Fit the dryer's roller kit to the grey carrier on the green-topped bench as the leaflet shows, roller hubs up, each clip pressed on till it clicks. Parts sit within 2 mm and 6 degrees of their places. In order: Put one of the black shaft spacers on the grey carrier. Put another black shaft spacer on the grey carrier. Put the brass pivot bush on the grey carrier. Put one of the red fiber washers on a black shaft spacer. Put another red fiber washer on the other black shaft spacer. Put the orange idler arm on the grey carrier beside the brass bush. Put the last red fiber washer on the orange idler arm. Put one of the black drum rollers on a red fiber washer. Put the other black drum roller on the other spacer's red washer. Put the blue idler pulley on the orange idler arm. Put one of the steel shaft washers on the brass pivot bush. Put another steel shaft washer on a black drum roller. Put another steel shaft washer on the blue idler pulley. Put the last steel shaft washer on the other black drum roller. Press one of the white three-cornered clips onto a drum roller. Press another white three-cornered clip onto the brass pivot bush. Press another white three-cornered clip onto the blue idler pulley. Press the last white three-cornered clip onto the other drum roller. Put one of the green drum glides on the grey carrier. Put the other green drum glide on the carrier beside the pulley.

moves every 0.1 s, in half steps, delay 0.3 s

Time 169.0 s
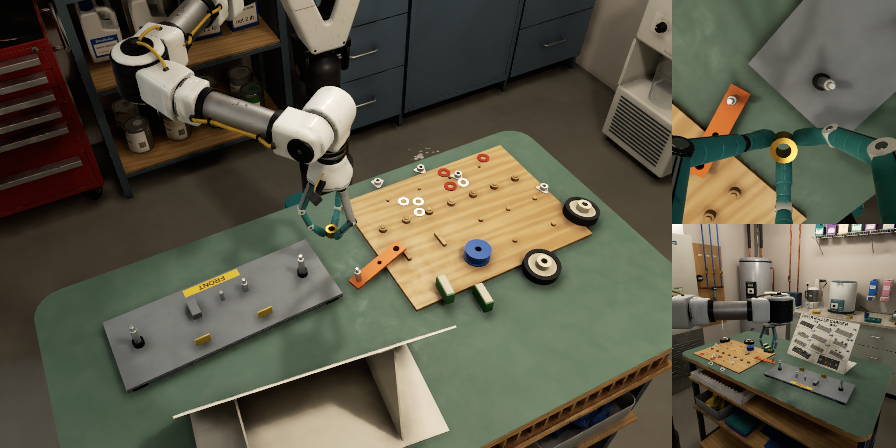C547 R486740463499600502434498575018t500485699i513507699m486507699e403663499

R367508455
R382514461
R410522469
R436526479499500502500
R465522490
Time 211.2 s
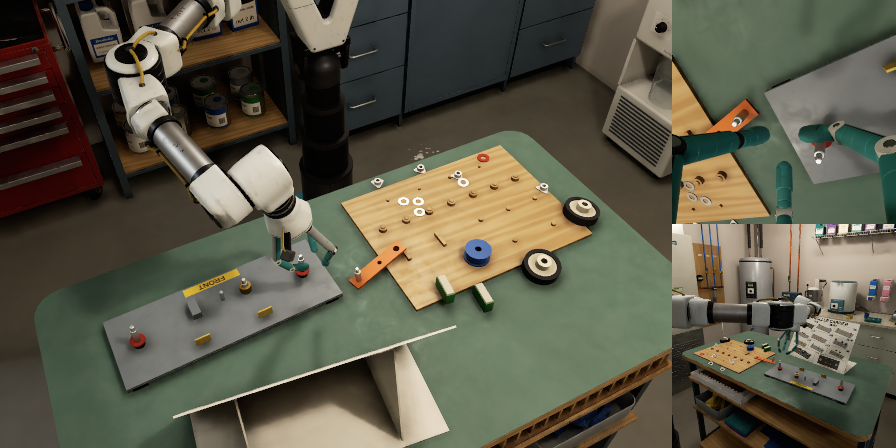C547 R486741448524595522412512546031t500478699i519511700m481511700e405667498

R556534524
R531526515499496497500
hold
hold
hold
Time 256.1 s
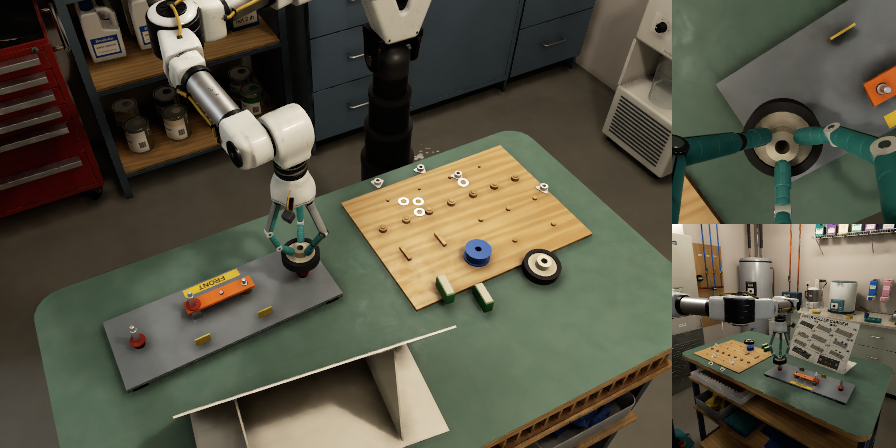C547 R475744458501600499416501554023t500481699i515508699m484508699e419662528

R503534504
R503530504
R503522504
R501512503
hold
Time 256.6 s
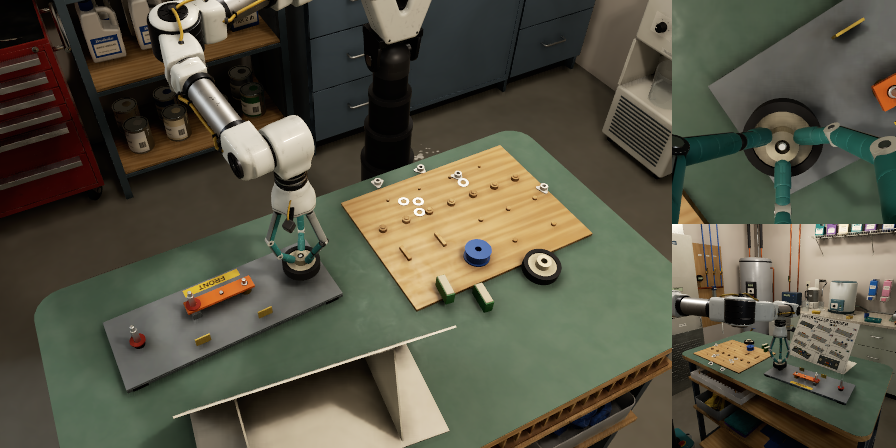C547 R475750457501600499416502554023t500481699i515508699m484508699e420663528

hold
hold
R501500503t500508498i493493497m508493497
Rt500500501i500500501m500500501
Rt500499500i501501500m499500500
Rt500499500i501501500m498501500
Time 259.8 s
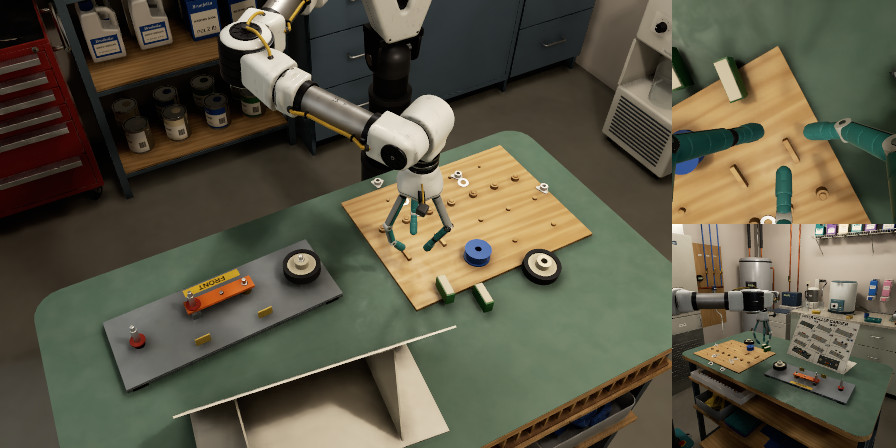C547 R535741458500600500416500554041t500473699i523513699m477513700e456661504

R649496506
R649496506
R649500506500500500500
R648504508
R641510509
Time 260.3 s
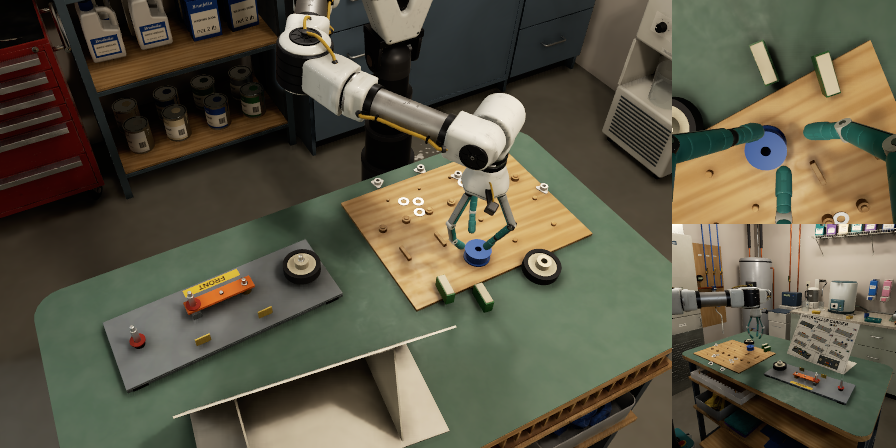C547 R565741459500600500416500554041t500473699i523513699m477513700e482661498

R629518509
R605524508
R577532506
R548530504
R524522502
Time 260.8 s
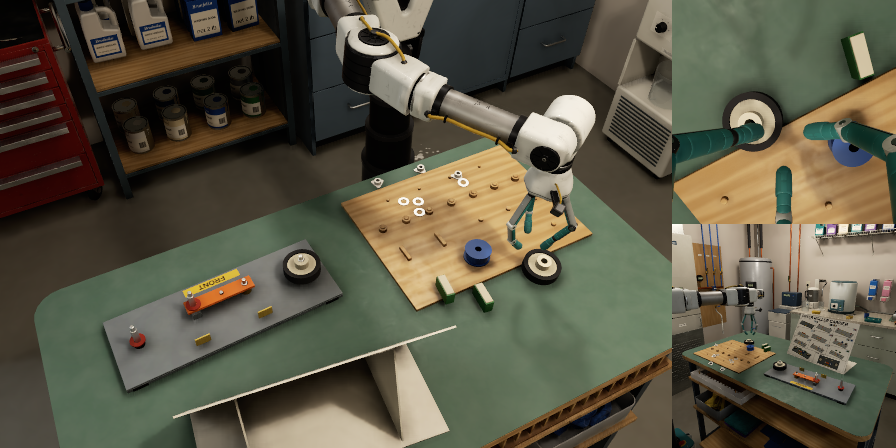C547 R595744460500600501416499554041t500473699i523513699m477513700e516664502

hold
hold
hold
hold
hold
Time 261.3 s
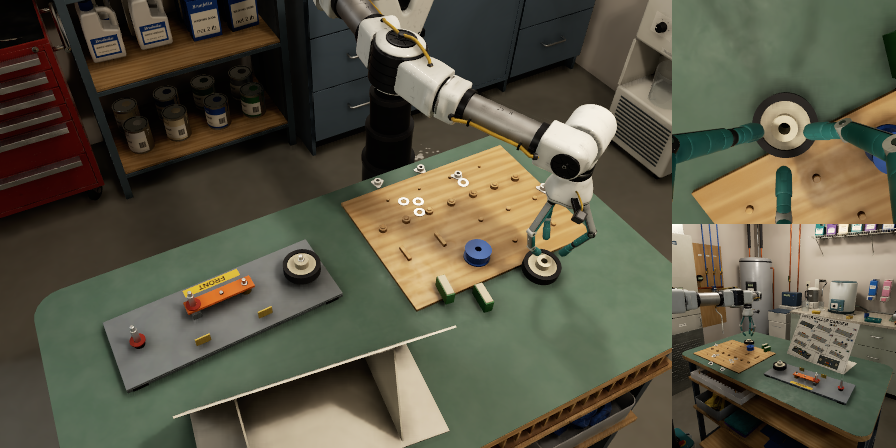C547 R601748459500600501416500554041t500473699i523513699m477513700e523667504

hold
R498498504
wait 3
R500496504
hold
hold
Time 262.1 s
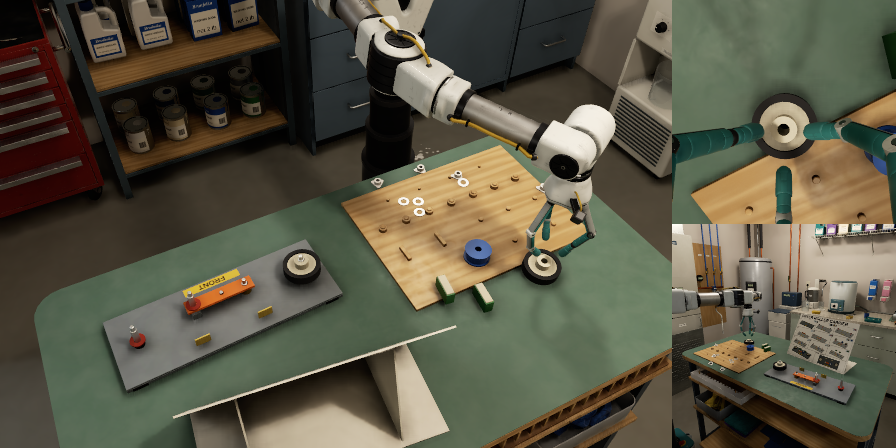C547 R600748459500600500416500554041t500473699i523513699m477513700e523667504

R500508504499500502500
R500520504
R500534504
R499538502
R499542502
R499540502
R500532504
R500522504
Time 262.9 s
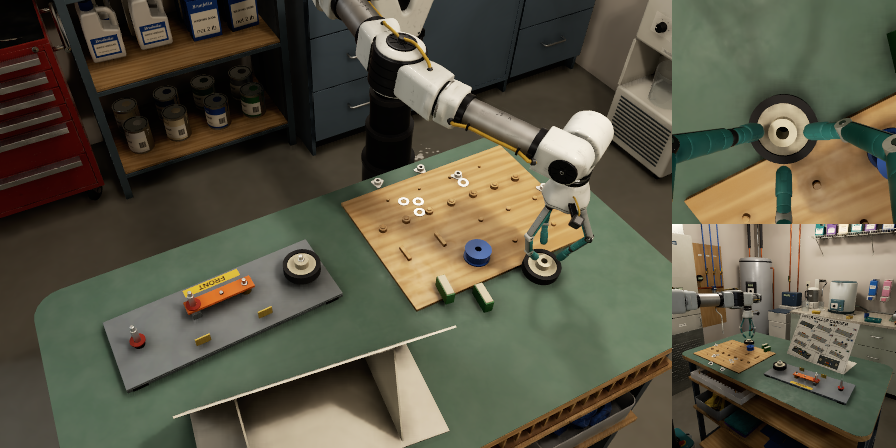C547 R600752460499600500416499554041t500473699i523513699m477513700e524669505

hold
hold
hold
Rt500503500i499499500m502499500
Rt500505500i497498500m504498500
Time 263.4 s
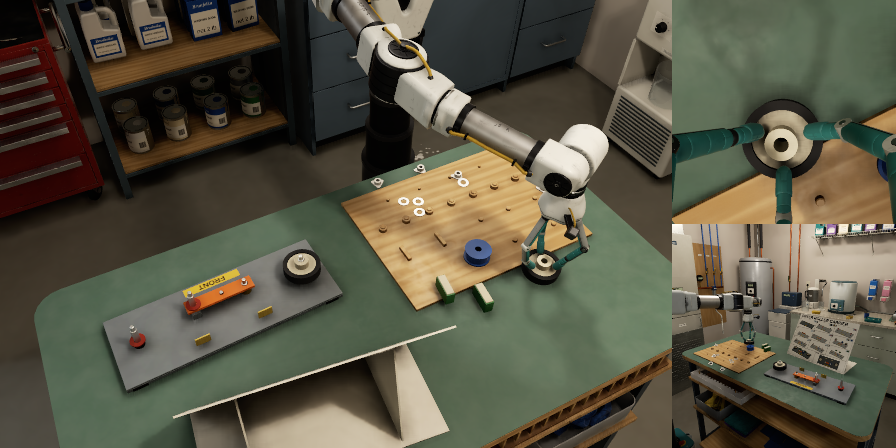C547 R600759459499600500416499554041t500473699i523513699m477513699e524672505

Rt500505500
Rt500505500i497498500m504498500
Rt500505500i497498500m504498500
Rt500505500i497498500m504498500
Rt500505500i497499501m504498500
Rt500500499i496498501m499500500
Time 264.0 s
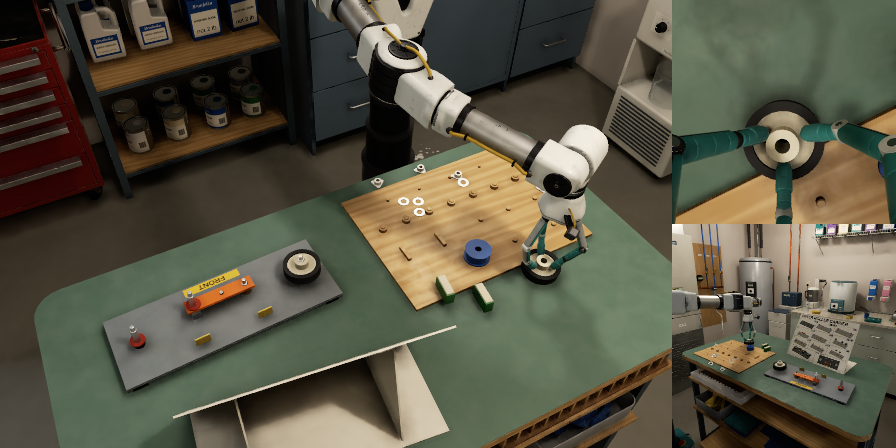C547 R600759459500600500416500554030t500479700i520511699m482511699e524672505

Rt500504499i496498499m504497499
Rt500510497i490494496m511493496
Rt500512497i488493495m515491495
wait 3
R501474503i488494495m515491494
R498448504
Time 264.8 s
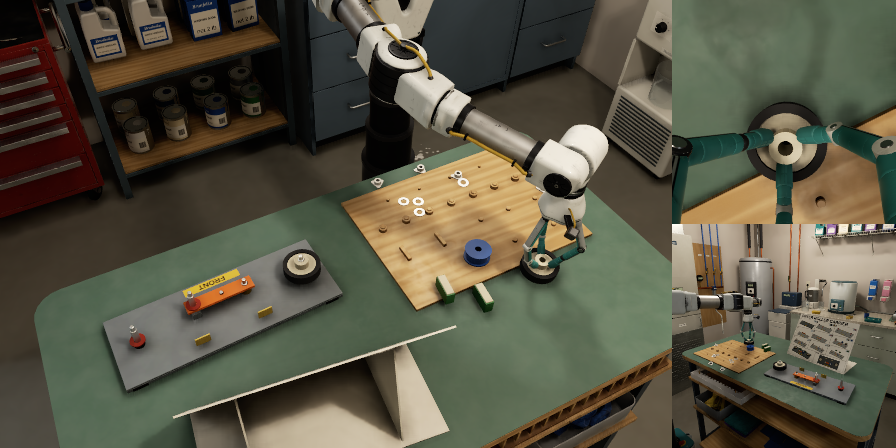C547 R600759459500600500416500554024t500483699i517509699m484510699e524672505

R487414502498500499500t500511496i487493495
R472396501
R440392497498500499500t500512496i485492495m517489494
R410402494498500499500t500513496i483491494m519488493
R380424491498500499500t500514496i482491494m519487492
R363446489498500499500
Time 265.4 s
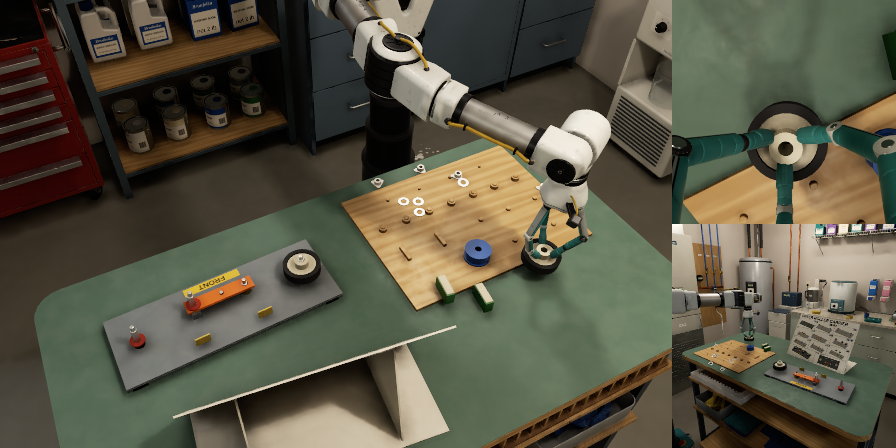C547 R599749459500600500416500554023t500483699i517509699m484510699e520667503

R354468488498500499500
R349482488e357488495
R349492488497500501500e358490505
R349496488e360492514
R349496488497500501500
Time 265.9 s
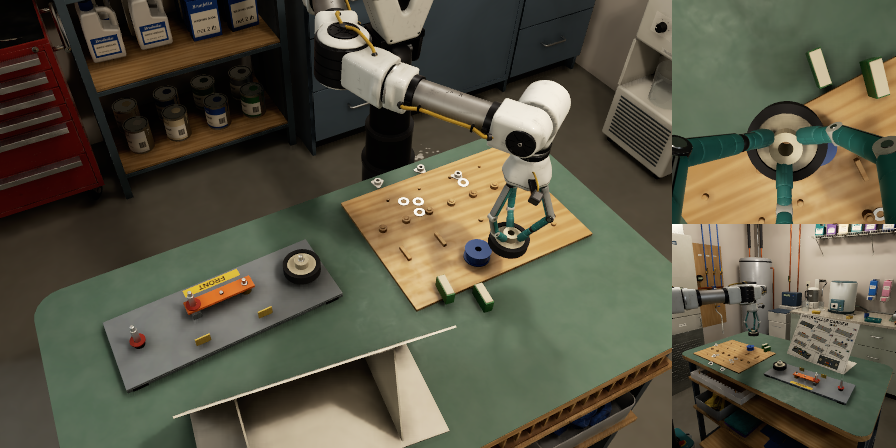C547 R576735457501600497416502554023t500484699i516509699m484510699e495659498

R347496487
R347498487498502499500
R349498488
R349498488498502499500
R349496488498500499500
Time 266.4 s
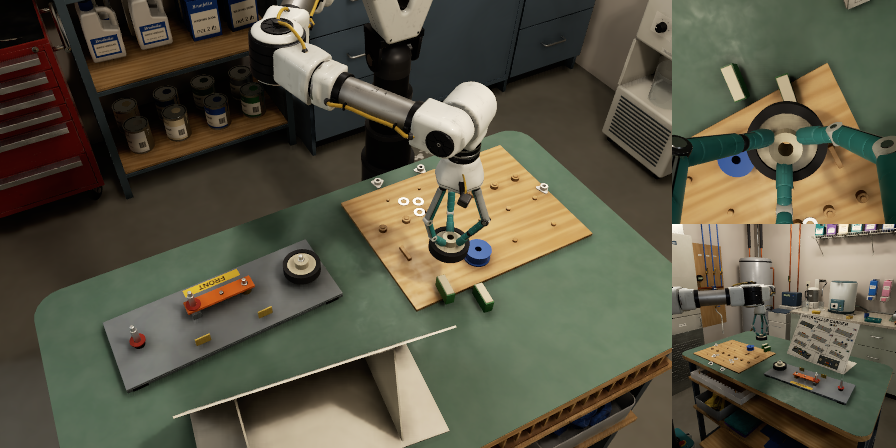C547 R546734454502600495416504554023t500484699i516509699m484510699e467657501

R347496487
R347496487497500501500t500513496i482492493
R349496488497500501500
R349496488
R349496488498500499500
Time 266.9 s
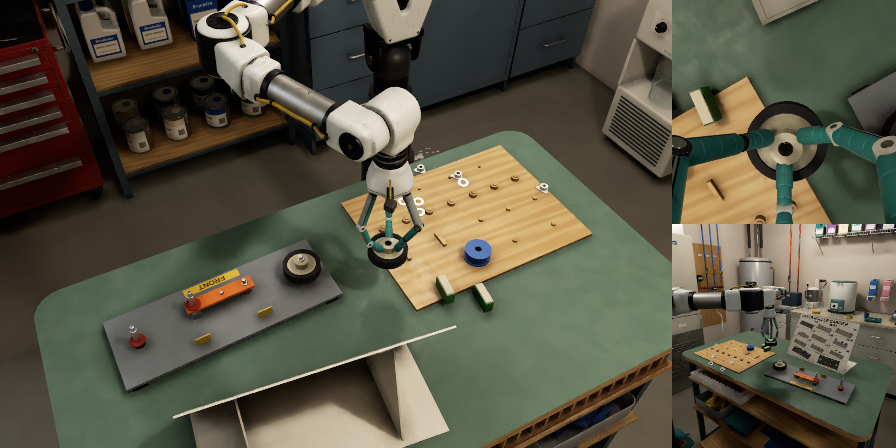C547 R516734450503600494416506554023t500484699i516509699m484510699e444659510

R347496487497500501500
R347498487496500500500
R349496488
R349496488496502498500
R349496488
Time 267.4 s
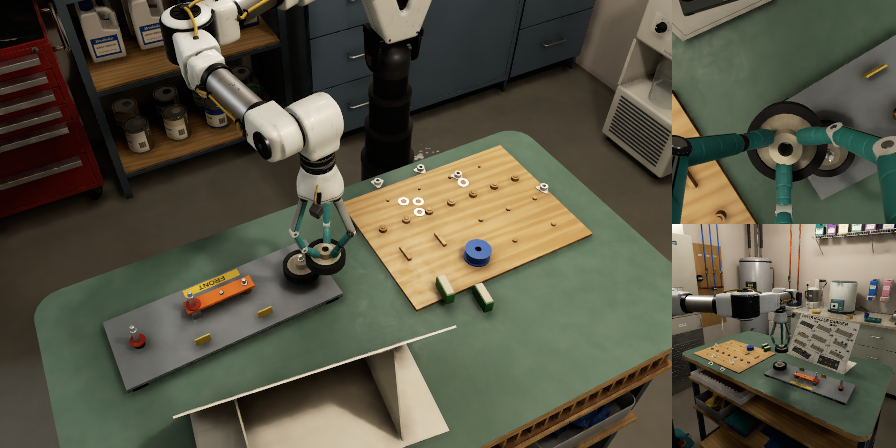C547 R486734447503600493416507554023t500484699i516510698m484509699e426660522

R347496487
R349496488496500500500m520489492
R360496489
R375496491
R397496492
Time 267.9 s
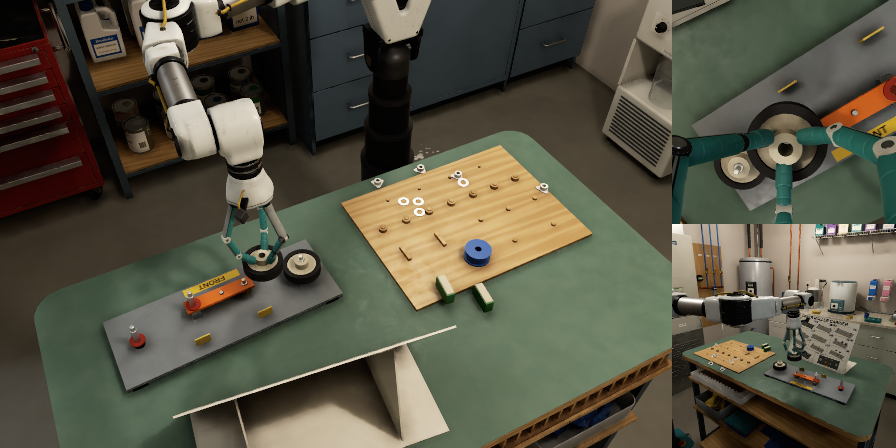C547 R456734444504599491417509555023t500484699i516510698m484509699e415661533

R421496493
R451496498
hold
hold
hold
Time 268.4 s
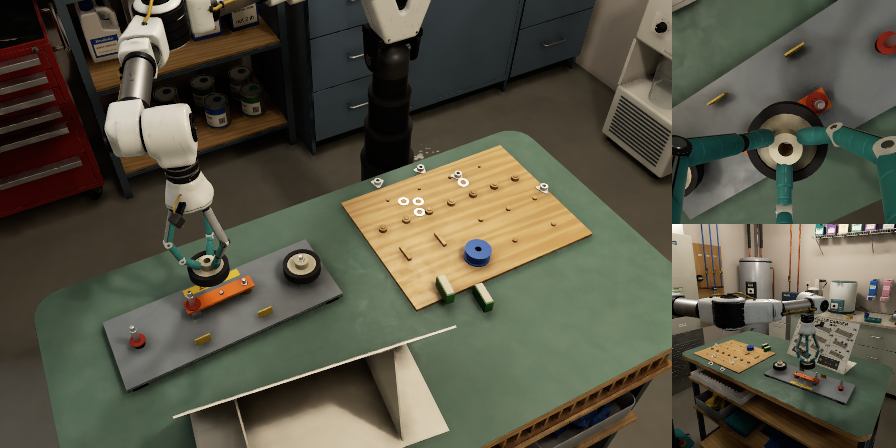C547 R431734441505599489417510554023t500484699i516510698m484510699e411662538

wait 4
R504494502
hold
hold
R503496504
hold
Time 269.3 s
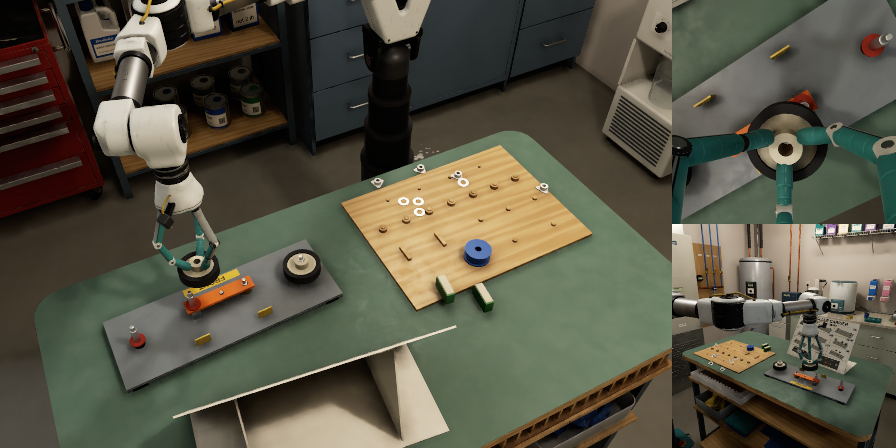C547 R428734441504599489417510554023t500484699i516510698m484510699e411662538

hold
Rt499512496i483492494m521488491 B500497500
B500488501
B500475501
B499461502
B499452502
B499449502
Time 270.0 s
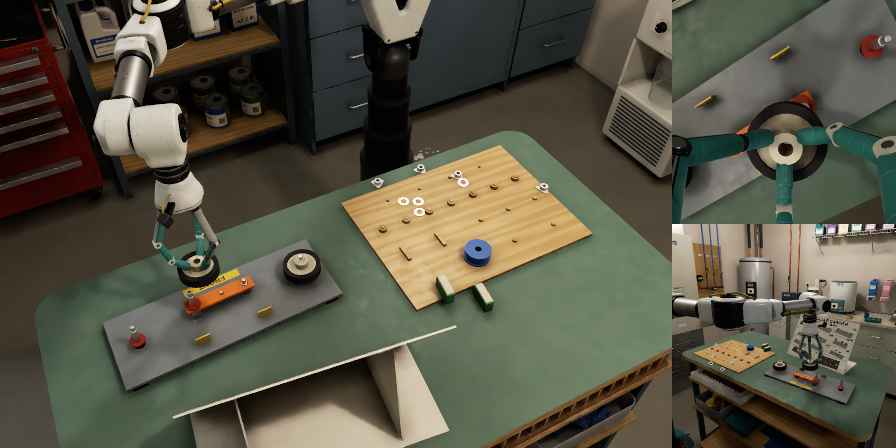C547 R427733440504599489416509554023t500484699i516510699m484510699e407662536

B499452502
B499458502
B500468502
B500481501
hold
